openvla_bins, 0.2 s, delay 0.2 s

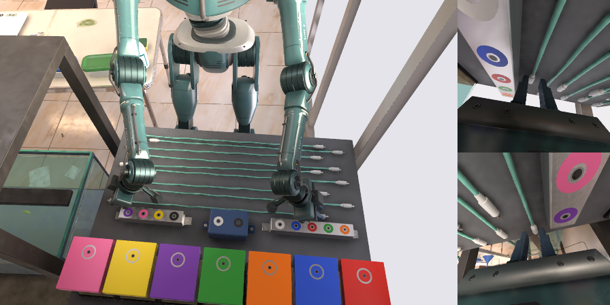R -340 134 927, -57 41 72, -9 84 -54, 22. L 263 175 903, 58 47 66, 8 -84 54, 22. Base. Camera 881, -1 -53 -85

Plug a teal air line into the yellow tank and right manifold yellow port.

128 129 131 128 128 128 52 128 128 128 128 128 128 51 128 128 128
